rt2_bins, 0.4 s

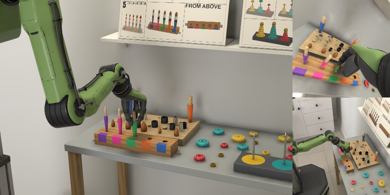R 434 -249 100, 2 -1 -100, 96 -27 2, 11, tips 14 33 124, 24 57 125, 5 60 125, -10 43 56. Base. Camera -969 -985 707, 85 42 -31, 43 -90 -3

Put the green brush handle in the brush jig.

0 128 128 129 128 128 128 200 126 113 132 130 137 130 128 138 131 128 128 128 128 128 128
